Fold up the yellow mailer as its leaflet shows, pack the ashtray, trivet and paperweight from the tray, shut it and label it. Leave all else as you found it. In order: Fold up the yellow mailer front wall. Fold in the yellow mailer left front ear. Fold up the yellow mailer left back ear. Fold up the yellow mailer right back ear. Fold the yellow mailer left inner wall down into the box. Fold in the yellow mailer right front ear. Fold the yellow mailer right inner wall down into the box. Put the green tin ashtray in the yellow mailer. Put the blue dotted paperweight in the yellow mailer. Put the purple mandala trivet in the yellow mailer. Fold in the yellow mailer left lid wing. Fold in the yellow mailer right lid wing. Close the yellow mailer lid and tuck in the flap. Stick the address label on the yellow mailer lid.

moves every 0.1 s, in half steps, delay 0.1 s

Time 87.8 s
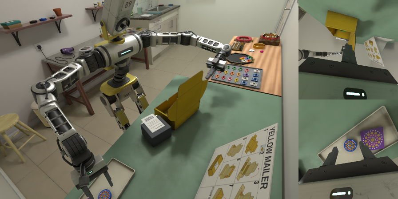C539 R438652310520594472419500442066e383583380 L575628451436550442567500426000e559592533

R500506500
R502532500500502500500
R502558500
R500560500
R500544500
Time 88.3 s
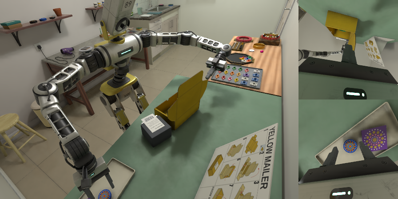C539 R438660310520594472418500442066e385586379 L575628451436550442567500426000e559592533

R500528500
R500518502
R500508500
hold
R500500500500500500460
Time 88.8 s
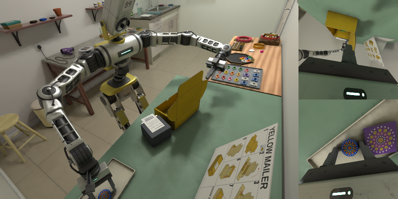C539 R438666310520594472418500442066e387588379 L574628451436550442567500426000e559592533

R500500500500500500460
R500500500500500500460
R500500500500500500490
R500500500500500500490
R500492500500500500490
R500480500
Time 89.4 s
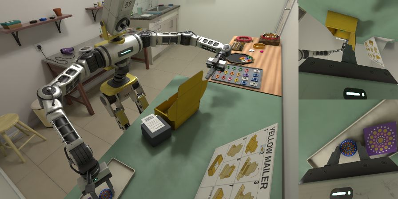C539 R438665310520594472418500442049e386588379 L575628451436550442567500426000e559592533

R500452500
R500434500e484472505 Le500502500
R500450500
R500482502
hold
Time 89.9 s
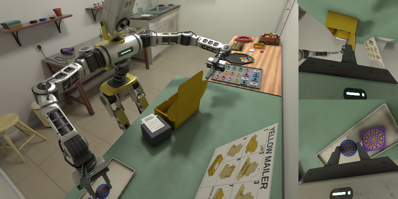C539 R438654310520594472418500442049e384583380 L575628451436550442567500426000e559593533

hold
R504454504
R509416514
R526426545
R542462574
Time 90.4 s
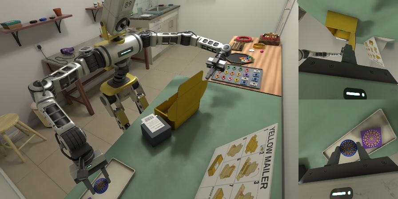C539 R441642315520594472418500442049e380580381 L574628451436550442567500426000e559592533

R552486589e484490507
R551496593e490488505
R551500593
R553500593
R553500593
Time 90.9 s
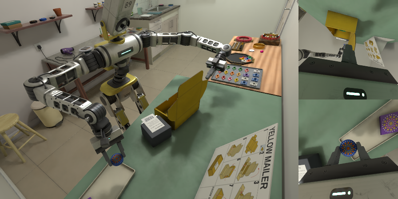C539 R455640339520594471418500443049e378578382 L574628451436550442567500426000e559593533

R553502593
R551502593e528484491
R551500593
R551498593
R553500593
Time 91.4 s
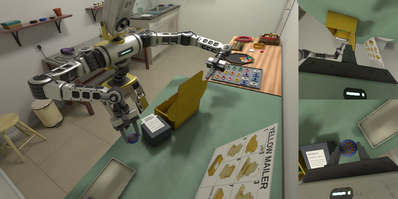C539 R469641364520594472418500442049e387575379 L575628451436550442567500426000e559593533

R556500591
R558500589e575484492
R564500581e586482496
R570500576e598484503
R579500572e604488509
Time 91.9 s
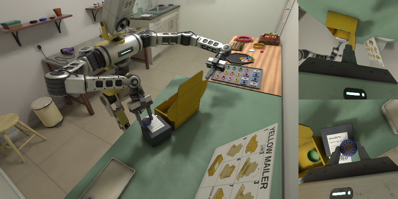C539 R486641386519594472418500443049e409571378 L574628451436550442567500426000e559593533

R581500570e605494517
R581500568e603496525
R581498566e597498531
R583498568e594502537
R581500568e590506543
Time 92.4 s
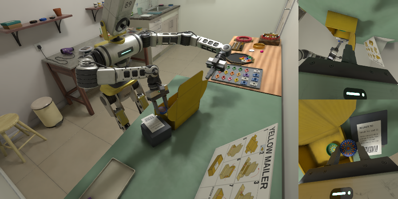C539 R508641405519594472418500443049e437570385 L575628451436550442567500426000e559592533

R581500566e588506550
R581500566e583508556
R583500568e579510562
R579506566
R567532557
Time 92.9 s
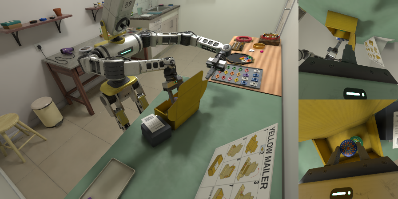C539 R530641423519594472418500443049e460573401 L575628451436550442567500426000e559592533

R552562543
R529586521
R510596506e515554517
R500578498e508536508
R500550498e504526506
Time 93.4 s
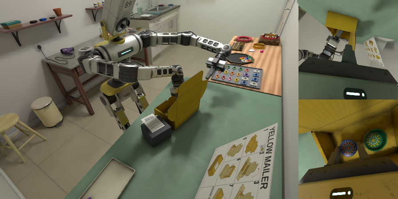C539 R537661428520594472418500443049e468586409 L575628451436550442567500426000e559593533

R500528498e500514502
R498518500e502512502
hold
R500502500500500500511
R500500498
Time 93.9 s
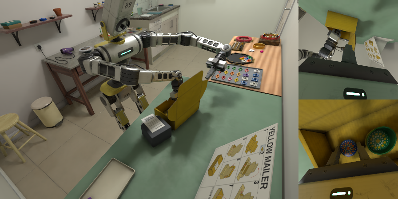C539 R537666429520594472418500442060e468588410 L575628451436550442567500426000e559593533

hold
hold
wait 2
R500456500
R498410498
R492392494e483432481
